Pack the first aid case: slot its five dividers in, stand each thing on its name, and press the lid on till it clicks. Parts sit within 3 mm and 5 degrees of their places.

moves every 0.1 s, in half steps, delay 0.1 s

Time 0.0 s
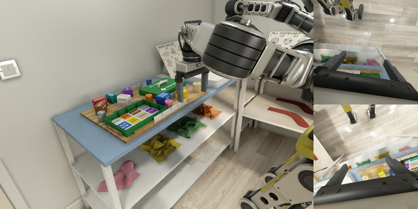C526 R581560477500600500421500439110e648515501 L523573402500600500421500439110e528520330

hold
B502500503
B508500511
B516500523
B523501535
L497502499 B530501546
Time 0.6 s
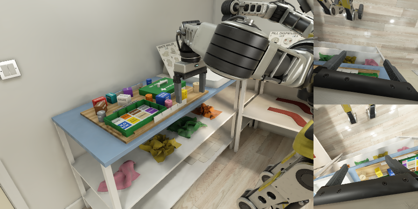C526 R572560478500600500424500434110e638515506 L519573400500600500425500434110e528520328

R497500499 B537502555
B543502563
B547503570
B550504575
R499500498 B551504578
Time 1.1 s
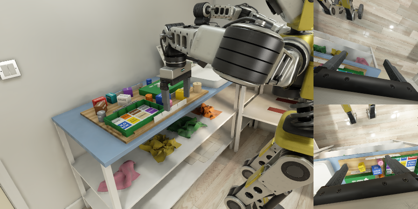C526 R538560476500600500442500418110e595515519 L505573388500600500442500418110e531520320

L499500498 B552504579
B552504579
B551504577
B548503572
B544503566
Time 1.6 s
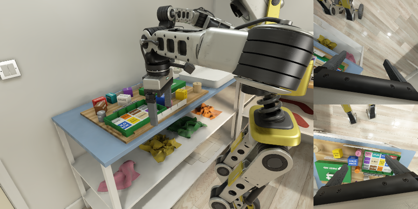C526 R498560463500600500468500405110e541515521 L493573369500600500468500405110e537521312

B539502559
B534502551
B527501541
L501500502 B520500530
B512500518
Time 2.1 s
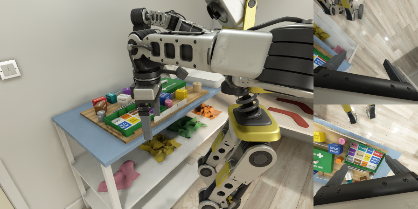C526 R477560450500600500485500401110e509515514 L488573356500600500485500401110e541520308

B505500509
R503500501 L501498502 B500500511
B499500524
L501500497 B500500540
B500500554
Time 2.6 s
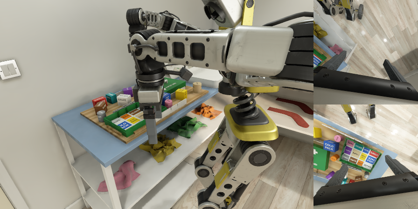C526 R475560443500600500493500400110e502515509 L493573350500600500493500400110e550520306

R499500496 B500500564
B500500570
B501500570
L500500500 B500500566
B500500558
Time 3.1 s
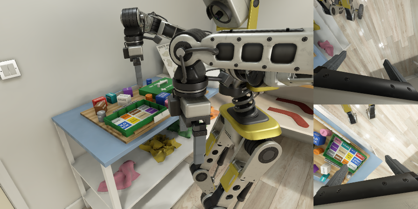C526 R475560418500600500517500402110e485515488 L515573332500600500518500402110e581520303

B500500546
B500500531
R499500503 L498500501 B500500515
R500500504 L497500503
hold
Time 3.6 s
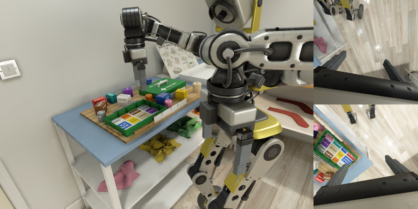C526 R477560408500600500527500404110e479515479 L525573327500600500527500404110e594520305

hold
hold
R495504519500510500500
R488508541500520500493
R482510563500530500500
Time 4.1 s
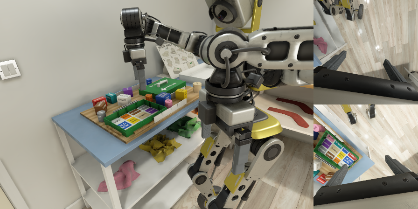C526 R475561412500600500520500402103e479515484 L525573327500600500527500404110e594520305

R478512575500538500489
R475514583500542500500
R474516586500542500488
R472516588500544500500e521510580
R473516590502544499488e525512578
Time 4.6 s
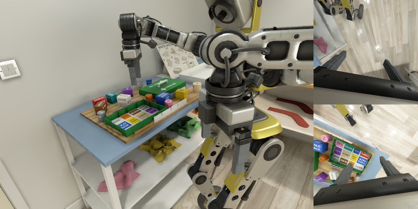C526 R469564434500600500483499401080e482518505 L525573327500600500527500404110e594520305

R474516592502546499500e528516577
R472518593500546500488e531520574
R471518595500548500500
R471520600500550500486
R469522602502552499500
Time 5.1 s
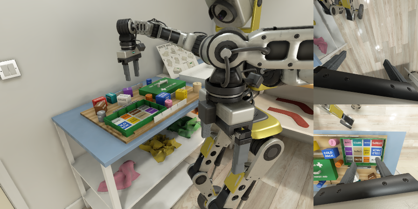C526 R461569459500600499442499418042e491524525 L525573327500600500527500404110e594520305

R469522607502552499485
R467522612500554500500
R466524615500558500494
R465526617502560499500
R465528619503558501500e544518536
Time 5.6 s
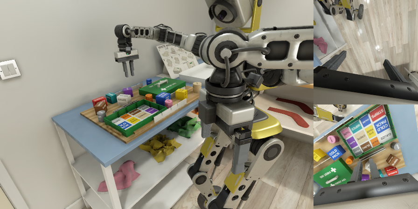C526 R453576489500600499409500458021e503533539 L525573327500600500527500404110e594520305

R463530620501558502500
R463528620501560502500
R465532619502560499500
R465532617500558500500
R465534617500558500500
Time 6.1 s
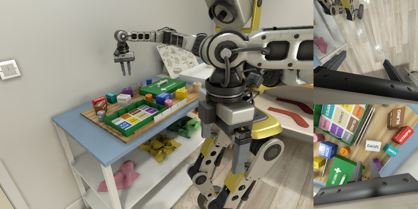C526 R443584521500600499401500512021e511538545 L525573327500600500527500404110e594520305

R465538617503558501500
R463542613503556501500
R465546608501554502500
R470552598501550502500
R474556581501542502500
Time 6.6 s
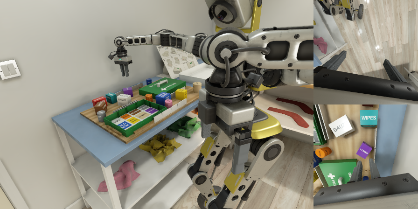C526 R435596551500600500419500559021e506540542 L525573327500600500527500404110e594520305

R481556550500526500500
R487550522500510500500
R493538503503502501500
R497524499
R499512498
